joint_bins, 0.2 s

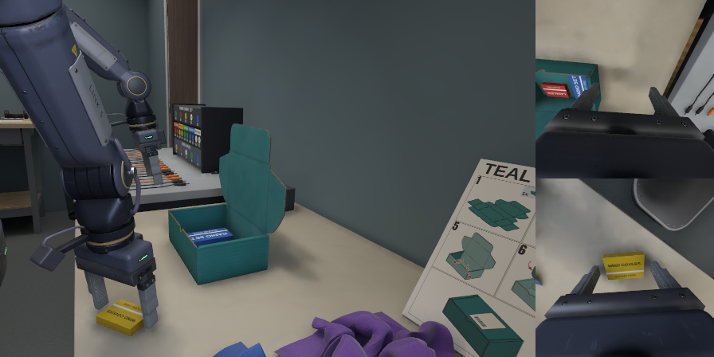R joints 16 35 20 130 -72 28 29, 360 -172 22, 11 9 -99, -61 79 0, 92. L joints -41 32 -46 107 4 40 -2, 475 199 147, 17 0 -98, 0 100 0, 91. Torso joints 509. Base. Camera 321 -686 350, 47 85 -23, 88 -47 4

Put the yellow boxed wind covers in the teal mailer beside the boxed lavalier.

126 131 125 128 122 126 134 214 128 128 128 128 128 128 128 210 128 128 128 128
